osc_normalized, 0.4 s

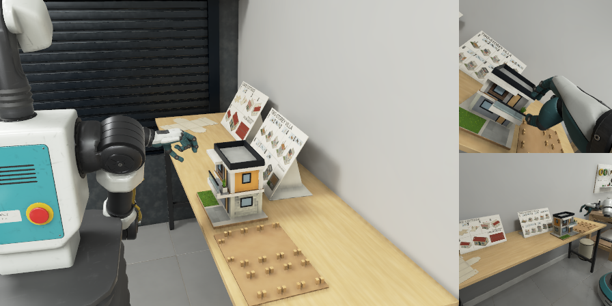R 464 -357 269, 7 -57 -82, 10 -81 57, 40, tips 15 19 125, 24 74 126, 6 74 126, -10 40 66, -21 39 59. Base. Camera -786 -261 788, 91 -18 -38, -19 -98 0

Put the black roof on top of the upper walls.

done
